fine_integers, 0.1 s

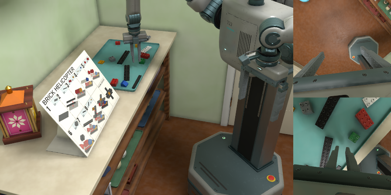R 360 -532 857, 0 -1 -100, -94 35 0, 24. L 380 357 1106, 0 0 -100, 0 -100 0, 128. Base. Camera 1078 884 1757, -38 -71 -60, -86 51 -5
36002,-53217,85719,17807,-25792,122,2400,38035,35734,110588,-31416,-18,20,12800,0,0,0

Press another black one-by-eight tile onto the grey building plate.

39621,-47470,85912,15266,-27413,-15,2400,38048,35729,110581,-31429,-19,3,12800,9,-5,2
